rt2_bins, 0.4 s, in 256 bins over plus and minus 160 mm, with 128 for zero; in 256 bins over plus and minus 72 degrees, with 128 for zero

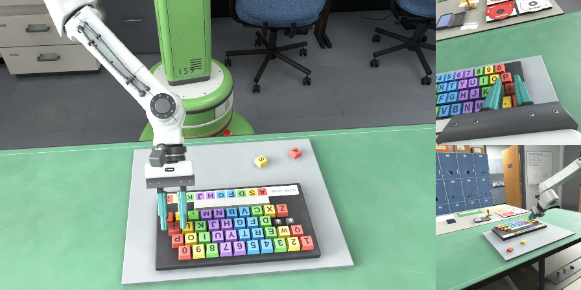R 860 -203 66, 72 -13 -68, -17 -99 0, 27. Base. Camera 1290 -223 722, -67 18 -72, 26 97 0

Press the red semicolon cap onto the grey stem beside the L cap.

0 128 128 130 128 128 128 229 128 128 128
